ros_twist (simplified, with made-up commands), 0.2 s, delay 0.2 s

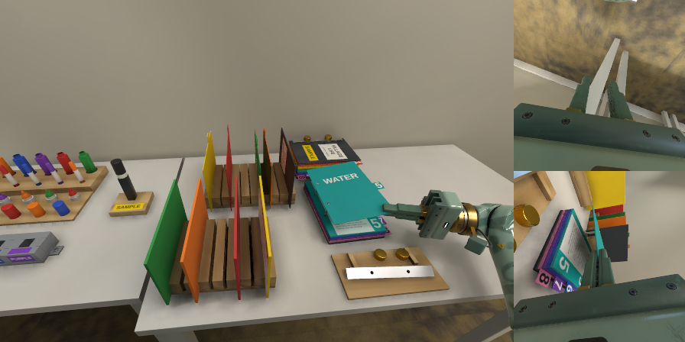R 462 -398 944, 49 86 -13, 1 14 99, 1. L 294 149 662, 19 -22 -96, 8 97 -21, 28. Base. Head -12 37. Camera 171 -19 1337, 78 -17 -61, -21 -98 0

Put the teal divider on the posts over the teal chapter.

right_twist: {linear: {x: 0.000, y: 0.000, z: 0.000}, angular: {x: 0.00, y: 0.00, z: 0.00}}
right_gripper: {position: 0.000}
left_twist: {linear: {x: 0.000, y: 0.000, z: 0.000}, angular: {x: 0.00, y: 0.00, z: 0.00}}
left_gripper: {position: 0.029}
cmd_vel: {linear: {x: 0.000, y: 0.000}, angular: {z: 0.00}}
head: {pan: 0.00, tilt: 0.00}
